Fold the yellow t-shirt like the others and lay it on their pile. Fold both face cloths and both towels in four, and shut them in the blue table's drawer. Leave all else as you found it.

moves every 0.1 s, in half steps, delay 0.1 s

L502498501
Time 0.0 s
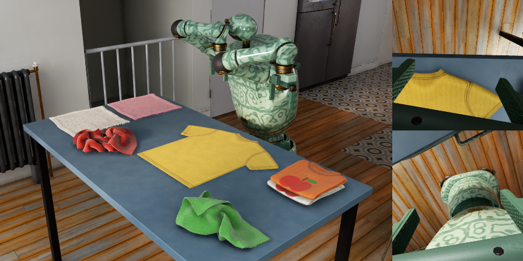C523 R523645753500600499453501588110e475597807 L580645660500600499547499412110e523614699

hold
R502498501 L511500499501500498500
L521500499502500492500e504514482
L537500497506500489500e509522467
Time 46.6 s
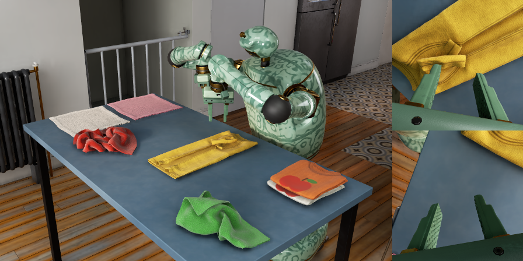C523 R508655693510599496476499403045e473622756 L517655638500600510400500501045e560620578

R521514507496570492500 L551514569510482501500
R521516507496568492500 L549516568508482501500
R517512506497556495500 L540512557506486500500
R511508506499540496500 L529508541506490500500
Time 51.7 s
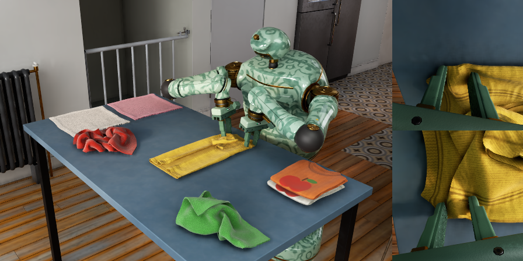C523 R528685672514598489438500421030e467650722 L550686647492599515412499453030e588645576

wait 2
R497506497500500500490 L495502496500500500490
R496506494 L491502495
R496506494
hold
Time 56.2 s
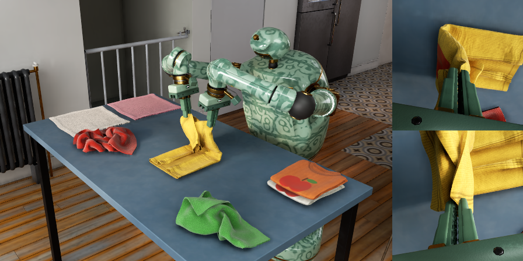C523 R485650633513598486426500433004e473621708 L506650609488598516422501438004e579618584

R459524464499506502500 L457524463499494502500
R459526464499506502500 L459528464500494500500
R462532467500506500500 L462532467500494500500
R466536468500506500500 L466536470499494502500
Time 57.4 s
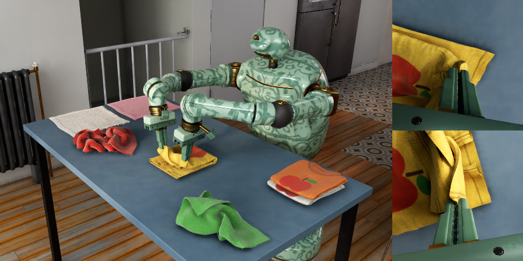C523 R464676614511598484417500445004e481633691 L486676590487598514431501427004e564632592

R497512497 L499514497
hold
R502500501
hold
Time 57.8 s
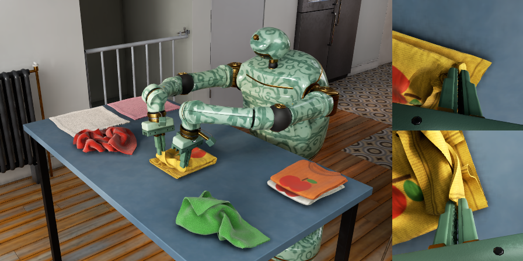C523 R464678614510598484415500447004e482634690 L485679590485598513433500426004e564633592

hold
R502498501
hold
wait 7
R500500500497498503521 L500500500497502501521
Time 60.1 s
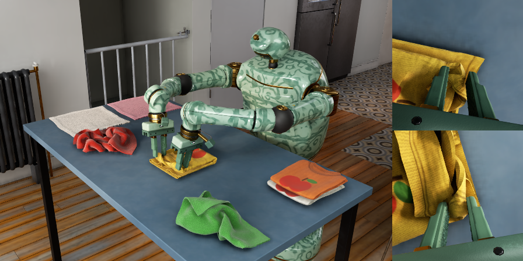C523 R460679611502597478420488442025e480635692 L482680587478597506429488431025e565634591

R469498473486492517500 L468498475485508514500
R468498475486494517500 L468498475486506517500
R469498473488496517500 L468496475486504517500
R471496474489496515500 L471496474487504515500
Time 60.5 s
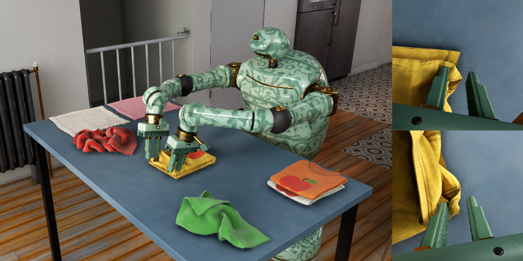C523 R454680606493595470424475439025e481636691 L476680582469595499427475436025e564635592

R477490480487496515500 L478492478487504515500
R482484490487496513500 L487484481489504513500
R492474499493496508500 L500474487493504508500
R496466505497496503500 L506466494497504503500
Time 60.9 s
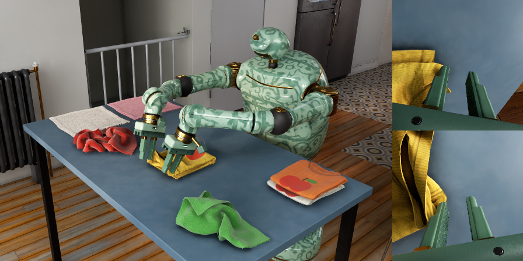C523 R449677602485591462430463440025e480636692 L471677577459591492428463441025e565635591

R499462508500496500500 L509462497
R501464511 L511462499500502500500
R501470509500498500500 L511470499
R500478506 L508478501500502500500
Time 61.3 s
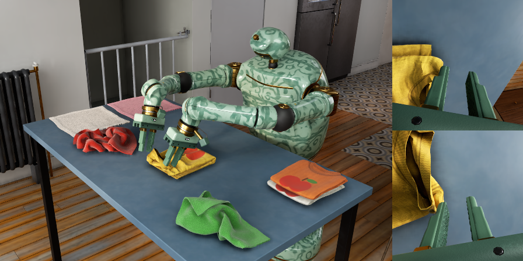C523 R449670604485591461431463438025e480633693 L473671576459591492427462442025e566632590

R499488504
L502496501
hold
hold
R499490510501500498500 L503492503501506498540
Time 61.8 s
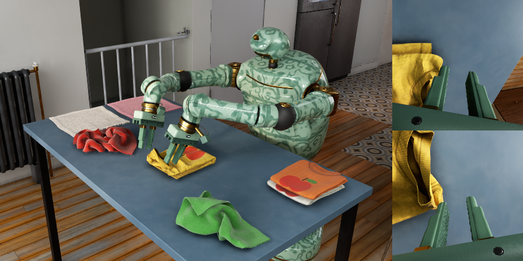C523 R449668605486591461431463438025e479632694 L474669576459591492427462443025e567631590

R496482520503500497500 L506484508499514496540
R492474531506500496500 L510474514499524491540
R492472539506500494500 L513470519499530489540
R491468548507500492500 L514470523499532489532
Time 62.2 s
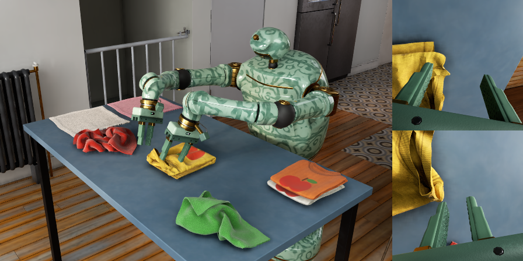C523 R448664609488592464430466437025e477628697 L475665578463593497419466453093e565627592

R491468554507500492500 L515474526497532489500
R492470556507500492500 L514478528498532487500
R493472561507500492500 L514482530500532487500
R494472563509500492500 L515488530499532489500
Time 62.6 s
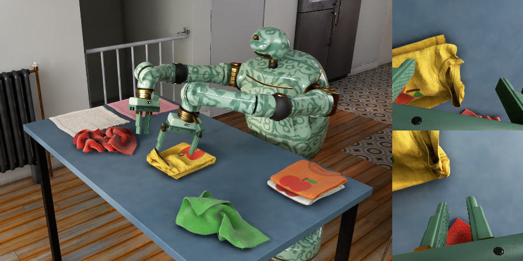C523 R446658621494595468428473435025e473624705 L478660583471596504407473474110e563622596

R496472564509500492500 L515492530499534489500
R499478556507500492500 L514496528497534491500
R499484550504500493500 L511498525494532494500
R500486546506500494500 L510500522494532494500
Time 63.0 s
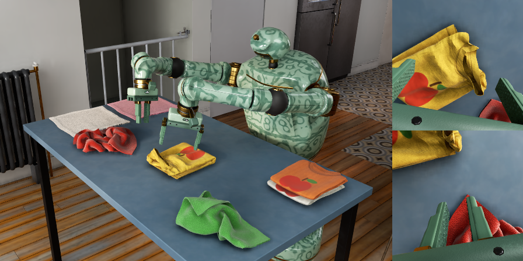C523 R445653632498596472427480434025e471622712 L480659589479597509402480496110e561620598

R504484547506500494500 L510498522494534494500
R504484552506500496500 L510498526493534496500
R505486556506500496500 L510500528493534496500
R507486557506500494500 L510500528494532494500
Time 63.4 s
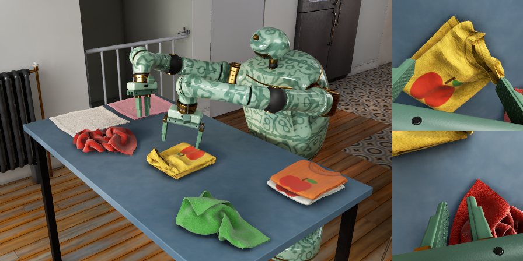C523 R445650644502597477426486434025e468619722 L482659595486599508404484524110e560618600

R509486557504500493500 L510500528494532494500
R510486560504500493500 L509500530494532494500
R511486563506500494500 L509502532494534494500
R513486565506500494500 L510504535493534496500
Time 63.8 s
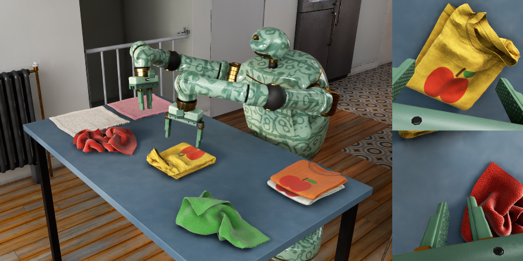C523 R447647656507598480426491433025e466618733 L484659601493600506413491548110e559617602

R514488568506500494500 L510502535493532496500
R514486568506500494500 L510502533494532494500
R514488568504500493500 L508504534494532494500
R511490556504500495500 L505506529495526496500
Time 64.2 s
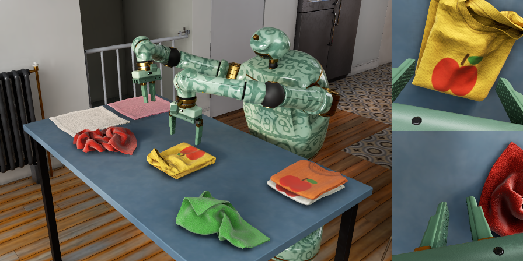C523 R449645671511598484426497433025e466617745 L486660608498600502427497568110e558615604

R508494540503500497500 L505504523497520497500
R506496521
hold
L502498501500500500500
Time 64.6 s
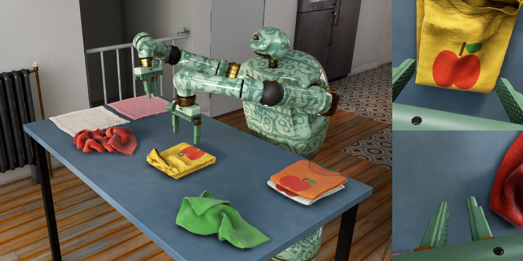C523 R451644678513598485426500433025e467617749 L486661612500600500436500576110e558615604

hold
L502500501
L501508503
L501518503
L501528504
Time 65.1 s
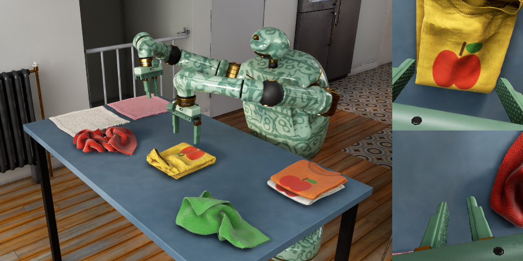C523 R451644678513598485426500433025e467617749 L487663612500600500436500577110e558616604

L501538504
L500542506
L500542506
L502540507
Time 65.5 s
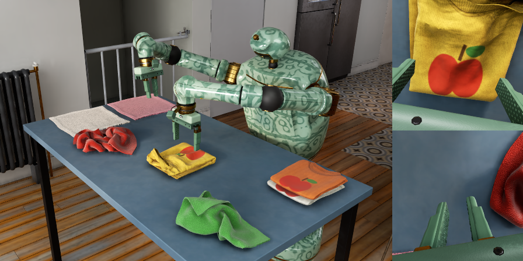C523 R451644678513598485426500433025e467617749 L486670612500600500436500576110e558620602

L503542505
L501542504
L499542502
L500532500
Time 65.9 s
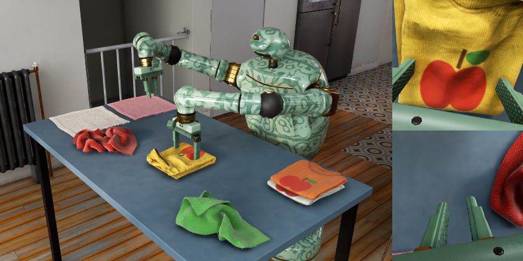C523 R451644678513598485426500433025e467617749 L486681614500600500436500577110e557626601

L502522501
L502512501
hold
hold
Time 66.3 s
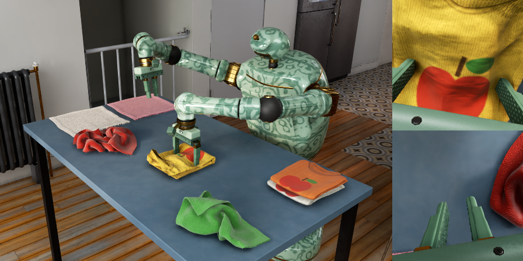C523 R451644678513598485426500433025e467617749 L486684614500600500436500577110e558628600

hold
hold
hold
hold
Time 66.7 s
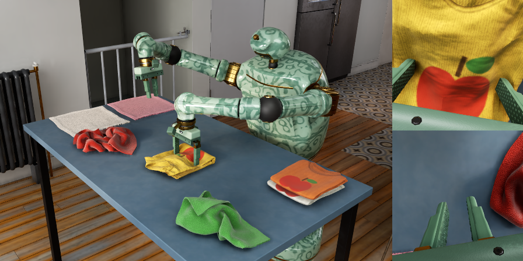C523 R451644678513598485426500433025e467617749 L486684614500600500436500577110e557628600

hold
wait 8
L504502501500506500500
L504502501500512500500
L504504501500520500500
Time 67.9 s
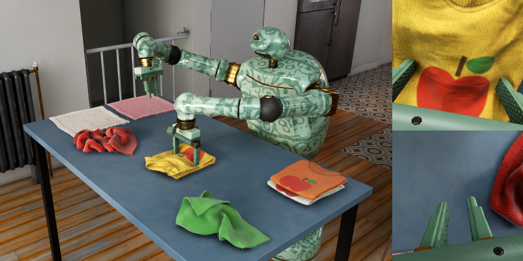C523 R451644678513598485426500433025e467617749 L487684614500600500437500578110e558628600

L506504502500526500500
L506502502500528500500
L506502502500528500500
L505504504500528500500
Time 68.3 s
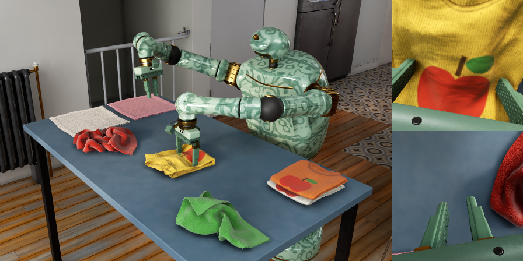C523 R451644678513598485426500433025e467617749 L487685614500600500453500588110e558627600

L505502504500530500500
L506502502500530500500
L506504502502528501500
L506502502502524501500
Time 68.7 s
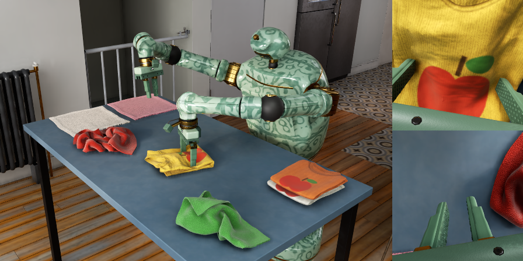C523 R451644678513598485426500433025e467617749 L488685614500600499470500595110e559627599

L504502501500518500500
L502504501500510500500
hold
hold
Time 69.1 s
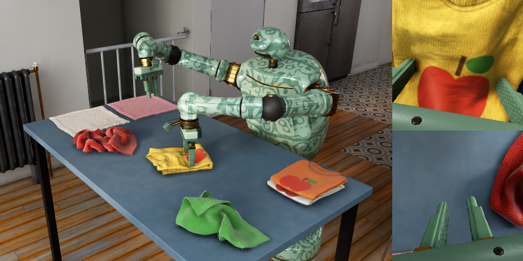C523 R451644678513598485426500433025e467617749 L489685614500600500482500598110e560626598

hold
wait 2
L503502503500508500500
L508502502500516500500
L511502504500526500500e505506491
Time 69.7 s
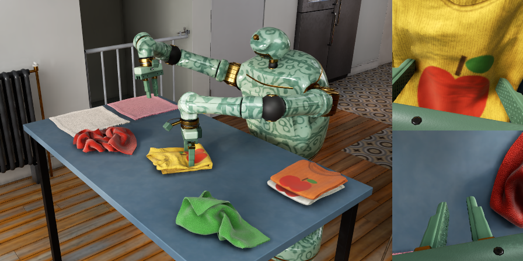C523 R451644678513598485426500433025e467617749 L490685615500600500487500599110e560626598

L513502504500532500500
L515504505500534500500
L515502505500534500500
L515502505501534498500
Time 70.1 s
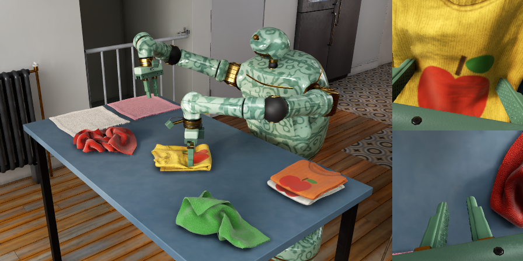C523 R451644678513598485426500433025e467617749 L492685615499600500510500599110e562626596

L515504505501536498500
L515502505500536500500
L515502505500534500500
L517504506500534500500
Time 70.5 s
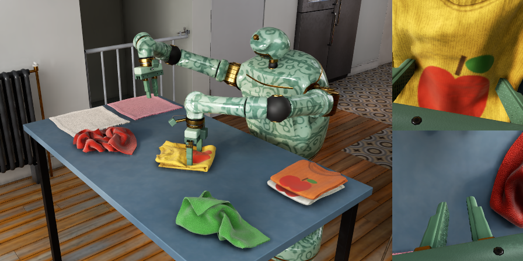C523 R451644678513598485426500433025e467617749 L495685616499600500534500594110e564625594

L517502506500534500500
L518502504501536498500
L516504503501536498500
L515502505500534500500
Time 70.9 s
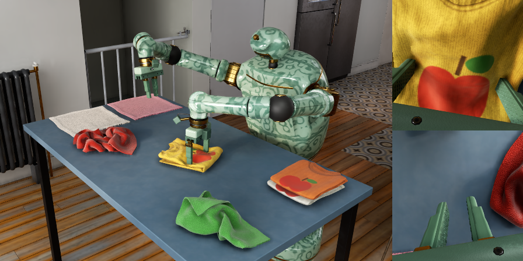C523 R451644678513598485426500433025e467617749 L498685617500600500554500584110e565624592

L517502506500534500500
L517502506500534500500
L517502506500536500500
L517502506498536499500
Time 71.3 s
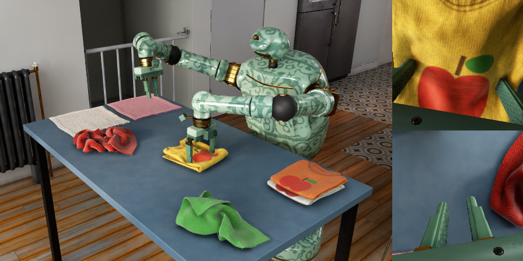C523 R451644678513598485426500433025e467617749 L501685618499600500575500566110e568623590

L516502503498534499500
L516504503501534498500
L518504504501534498500
L517502506500534500500
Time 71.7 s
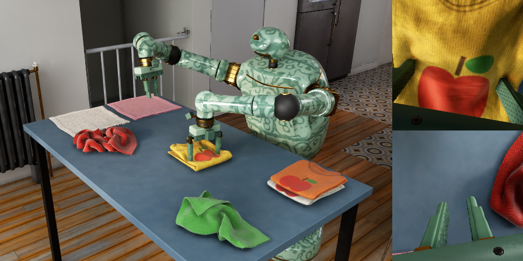C523 R451644678513598485426500433025e467617749 L504685619500600500589500545110e570622589

L517502506500534500500
L517502506500536500500
L518502504498536499500
L518504504498534499500
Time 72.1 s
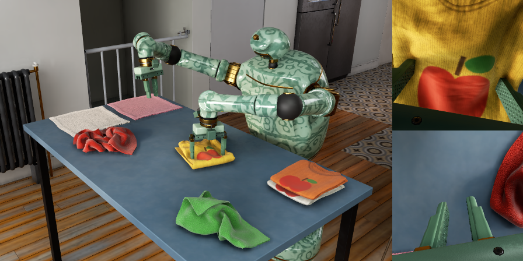C523 R451644678513598485426500433025e467617749 L508685620500600500598500522110e572621588

L517502506500534500500
L517502506500534500500
L518504504500534500500
L518502504500536500500
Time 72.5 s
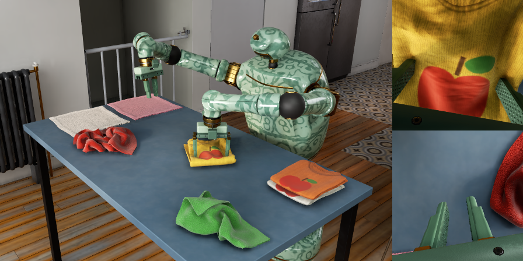C523 R451644678513598485426500433025e467617749 L511685621500600500600500498110e574620586

L518502504500536500500
L518504504500534500500
L518504504500534500500
L517502506498534499500
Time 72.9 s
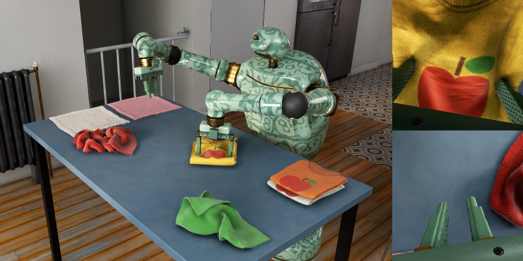C523 R451644678513598485426500433025e467617749 L514685622500600500596501473110e576619585

L517502506498534499500
L518502504500534500500
L518502504500536500500
L518504504500536500500
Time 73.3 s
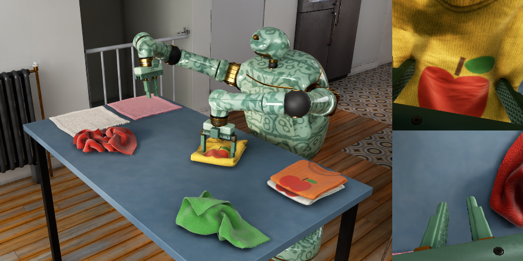C523 R451644678513598485426500433025e467617749 L517685622500600500586500450110e578617584

L517504506500534500500
L518502504500534500500
L518502504500534500500
L516504503500528500500
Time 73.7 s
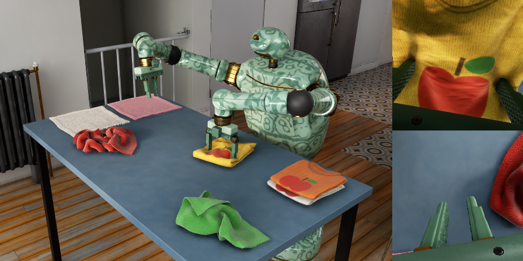C523 R451644678513598485426500433025e467617749 L521685623499600500571500430110e580616584

L512504502501520498500
hold
L504502501500504500500
L502502501
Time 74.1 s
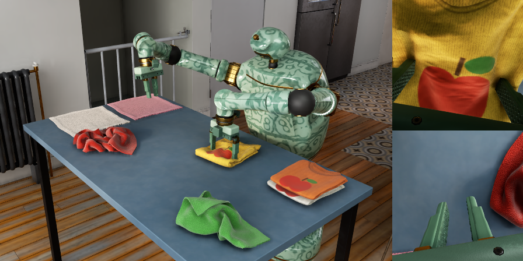C523 R451644678513598485426500433025e467617749 L522685624500600500565500424110e580616583

hold
hold
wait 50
R503500499500500500517 L502488501500498500500
R504500495 L503472499500496500500
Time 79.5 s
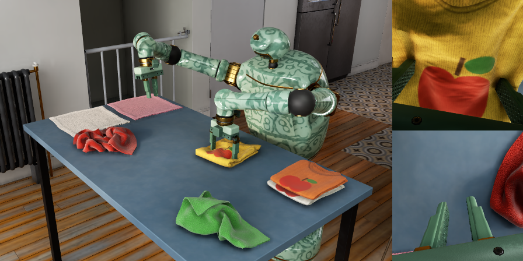C523 R451644678513598485426500433033e467617749 L522684624500600500565500424110e581616583

R510502489 L503452499500492500500
R516504484 L503440499500486500500
R518504483e496510486 L503444499500472500500
R518504485 L503454497500458500500
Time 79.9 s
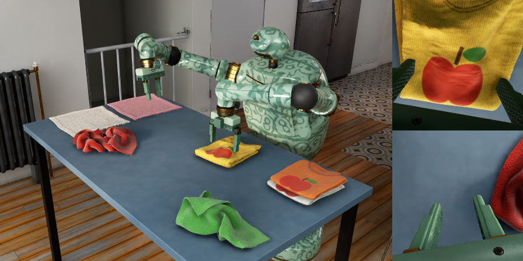C523 R453645675513598485426500433042e466618747 L522673623500600500574500433110e583610584

R515506486 L504466493500444500500
R514504488 L505474491500434500500
R514504488 L508478488500428500500
R514504488 L509478486500428500500
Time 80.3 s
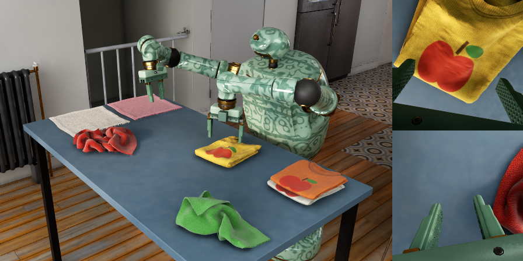C523 R456646672513598485426500433042e466619745 L523667622500600500594500467110e584608584

R515504486 L509478484502430501500
R518506485 L509480484502430501500
R520506483 L510484482500430500500
R519506485 L510486482501428498500
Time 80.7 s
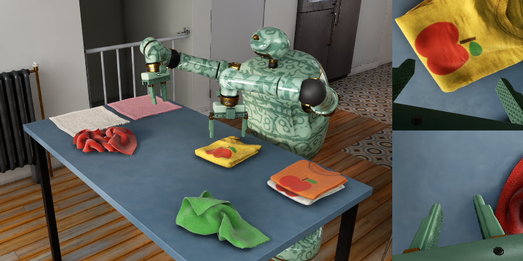C523 R460648668513598485426500433042e466620742 L525663618500600500597500526110e589607583

R518506485 L508490482500428500500
R518506483 L510494482500430500500
R521508481 L510496482500430500500
R523508482502498501500 L511498480500430500500
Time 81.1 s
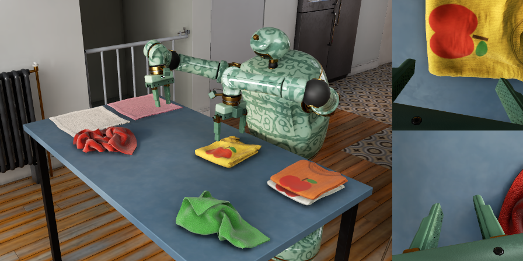C523 R463649665513598485426500433042e465621740 L527661614500600500570500572110e592608581

R523508480 L511500478500430500500
R524508478 L512500476500428500500
R526510477 L510498476500428500500
R529510476 L510498476500430500500
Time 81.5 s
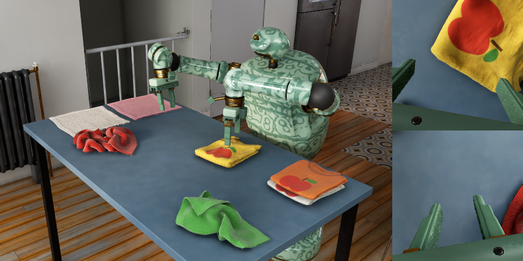C523 R468651660513598486426500433042e465622736 L529661609500600500530500595110e594609579

R529510476499498502500 L510498476500430500500
R529510476 L507500477500430500500
R527512475 L506500481500430500500
R529514474 L505500485500428500500
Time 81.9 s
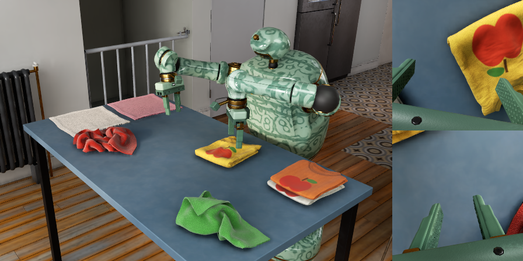C523 R474654654512598486427500432042e465624730 L531661604500600500471500596110e598611577

R529512474502500501500 L504498489502428501500
R530512472 L501498492502430501500
R530514472500498500500 L499500496504430499500
R530516472 L496502501509430499500
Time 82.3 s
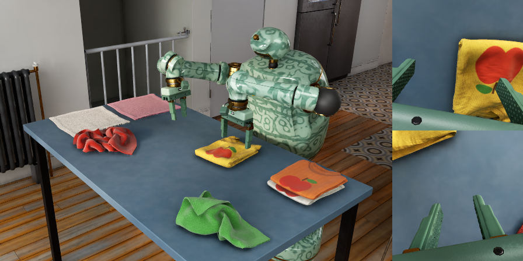C523 R480657649512598487427500432042e466625725 L531661602500600501431499573110e599613576

R533516471 L494506500509430499500
R533516471 L494508500509430499500
R533516469 L494510500509430499500
R533516469 L493510502511430499500
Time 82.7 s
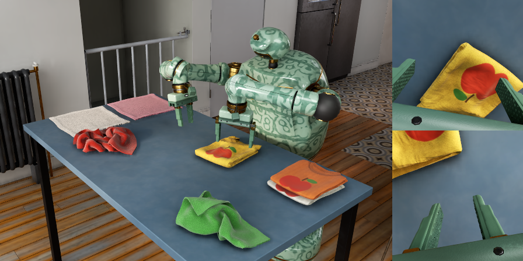C523 R487661642512598487427500431042e467627718 L529663601499600507404497528110e598617575

R535518469 L493512502511430499500
R536518467500498500500 L491514501509430499500
R536520467 L491516501509430499500
R534520467 L491516501509432499500
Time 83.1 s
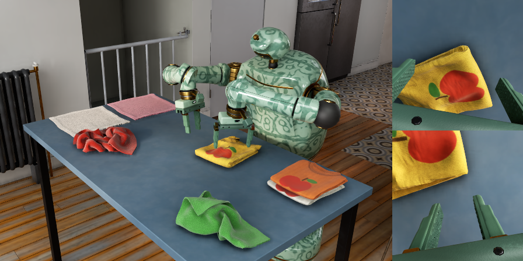C523 R495665634512598488428501431042e471630709 L527667602494599513405498469110e599624573

R529516474 L491512501508444501500
R521510481 L493508502506458500500
R511504491 L497504503503478499500
L499500502500494500500
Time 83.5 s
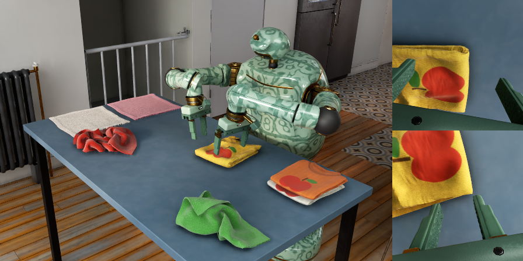C523 R499668630512598488428501431042e473632704 L526669602490598514419500441110e599627573

hold
hold
R503504499500498500500 L503504503500496500460
R508512496498496499500 L504510508502490501460
R511520493498496499500 L505518510501486503460
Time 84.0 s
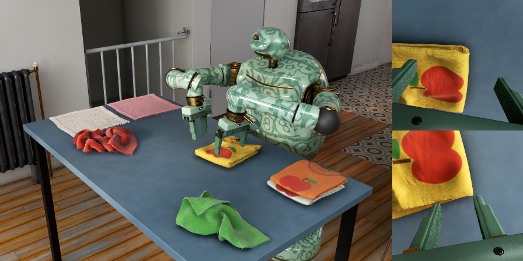C523 R499668629513598488428501430042e473632704 L526669602490598514420500440090e599628573

R513524492498496499500 L507524511501482503472
R511526493498494499500 L505528510502480501500
R508528496498494499500 L504528508502482501500
R504532499 L503530505500488500500
